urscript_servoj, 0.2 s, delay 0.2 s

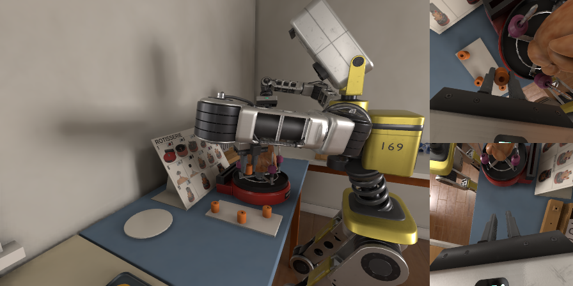R joints 133 66 -122 86 -45 101 90, 396 -331 290, -18 46 -87, 93 37 0, 20. L joints 103 46 -97 135 -90 77 -132, 326 107 159, 15 -14 -98, -67 -74 0, 28. Torso joints 380. Base. Camera 63 768 435, 51 -83 -24, -86 -51 -3
servoj([2.3236, 1.1521, -2.1271, 1.4980, -0.7767, 1.7607, 1.5751]) # right
rq_move(209) # right
servoj([1.8012, 0.8046, -1.6846, 2.3578, -1.5729, 1.3507, -2.3110]) # left
rq_move(191) # left
set_torso([0.380])
set_base([0.000, 0.000, 0.0000])

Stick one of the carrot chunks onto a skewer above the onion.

servoj([2.3221, 1.1542, -2.1279, 1.5006, -0.7783, 1.7580, 1.5743]) # right
servoj([2.0060, 0.6247, -1.5356, 2.3441, -1.3120, 1.4481, -1.9642]) # left
rq_move(255) # left
set_torso([0.381])
set_base([0.000, 0.000, -0.0001])
